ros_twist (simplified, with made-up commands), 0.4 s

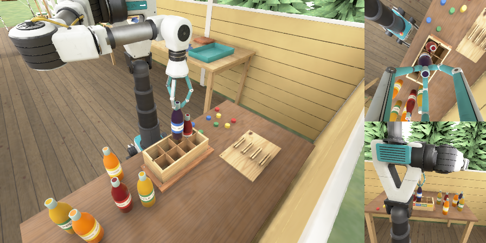R 442 -27 298, 0 0 -100, 99 13 0, 18, tips 0 -15 198, 13 7 199, -14 8 199. Base. Camera 937 -350 721, -62 44 -66, 57 82 2

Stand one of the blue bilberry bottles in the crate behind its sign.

twist: {linear: {x: 0.004, y: 0.003, z: -0.077}, angular: {x: 0.00, y: 0.00, z: 0.00}}
gripper: {position: 0.003}
thumb: {thumb_x: 0.000, thumb_y: 0.000, thumb_z: 0.000}
index: {index_x: -0.003, index_y: 0.002, index_z: -0.001}
middle: {middle_x: 0.000, middle_y: 0.000, middle_z: 0.000}
cmd_vel: {linear: {x: 0.000, y: 0.000}, angular: {z: 0.000}}
